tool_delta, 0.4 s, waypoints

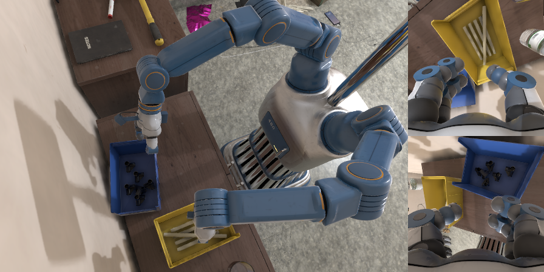R -109 735 276, -12 87 -48, -33 42 85, 38, tips 0 -31 108, 15 29 109, -15 29 109. L 54 756 63, -1 100 -1, -4 -1 -100, 30, tips 0 27 116, 16 -25 117, -15 -25 117. Camera 1000, 7 92 38, 100 -8 0

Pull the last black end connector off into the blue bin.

done
